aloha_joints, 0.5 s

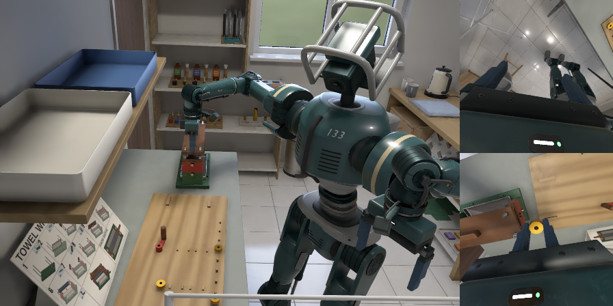R joints 96 106 -92 122 -89 94 -132, 277 -467 228, 0 0 -100, 52 86 0, 26. L joints 19 104 5 121 115 -103 33, 298 388 371, 0 0 -100, 0 -100 0, 110. Torso joints 486. Base. Camera 864 690 887, -48 -74 -47, -85 53 4
[0.332, 1.817, 0.094, 2.117, 2.007, -1.804, 0.569, 1.00, 1.678, 1.846, -1.605, 2.133, -1.559, 1.648, -2.312, 0.23, 0.486, 0.000, 0.000, 0.000]

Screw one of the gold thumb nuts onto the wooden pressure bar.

[0.335, 1.816, 0.092, 2.117, 2.005, -1.805, 0.568, 1.00, 1.673, 1.881, -1.577, 1.912, -1.571, 1.671, -2.579, 0.00, 0.486, 0.000, 0.000, 0.000]
